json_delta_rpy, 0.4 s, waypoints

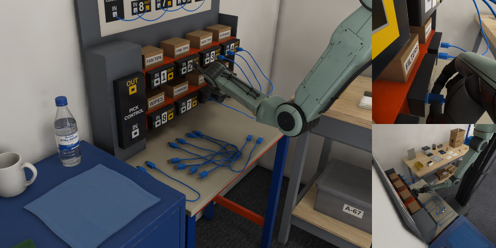R 719 -171 94, 53 0 -85, 1 -100 0, 2, tips 18 41 127, 26 70 131, 8 54 76, -14 52 67. Base. Camera -176 830 714, 63 -61 -48, -69 -72 2

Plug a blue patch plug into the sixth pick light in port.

{"arm": {"position": {"x": 1.8, "y": 1.3, "z": 0.1}, "rotation": {"roll": 0.0, "pitch": -0.1, "yaw": 0.4}, "grip": 0.00, "thumb": {"thumb_x": 0.5, "thumb_y": -0.5, "thumb_z": 0.1}, "index": {"index_x": 0.0, "index_y": 0.0, "index_z": 0.1}, "middle": {"middle_x": 0.0, "middle_y": 0.0, "middle_z": 0.1}, "ring": {"ring_x": 0.0, "ring_y": 0.0, "ring_z": 0.1}}, "base": {"forward": 0.2, "left": 0.0, "turn_left": 0.0}}
